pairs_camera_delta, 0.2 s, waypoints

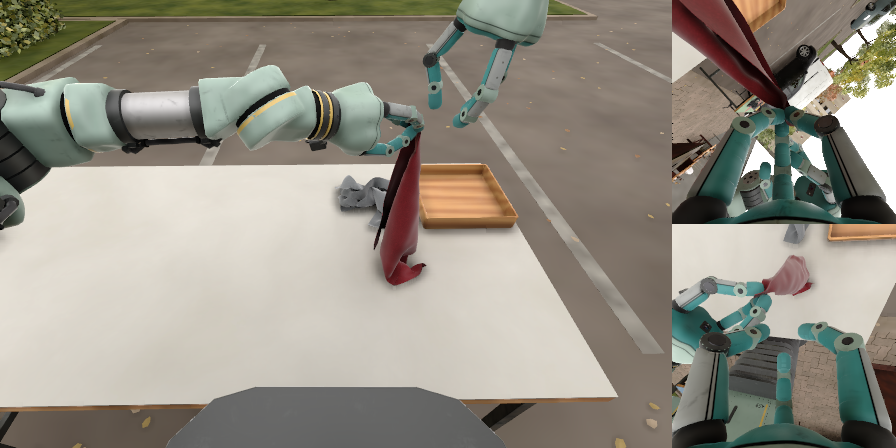R 163 -158 427, -21 69 70, 85 48 -22, 38, tips 0 -27 147, 23 13 147, -23 13 146. L 114 -151 488, 83 -9 55, -40 -79 47, 0, tips 0 8 148, 4 -3 146, -6 -7 148. Base. Head 0 45. Camera 1397, 0 -70 -71

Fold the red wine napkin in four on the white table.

R: position x=+0 y=+0 z=+1 rotation rx=+0.1 ry=+0.3 rz=+0.3 thumb thumb_x=+0 thumb_y=-1 thumb_z=+0 index index_x=+0 index_y=+0 index_z=+0 middle middle_x=-1 middle_y=+1 middle_z=+0 | L: position x=+0 y=+1 z=+0 rotation rx=-0.5 ry=+0.0 rz=+0.7 grip=+12 thumb thumb_x=+0 thumb_y=-18 thumb_z=-10 index index_x=-17 index_y=+11 index_z=-13 middle middle_x=+22 middle_y=+15 middle_z=-15 | base forward=+0 left=+0 turn_left=+0.0 | head pan=+0.1 tilt=+0.0
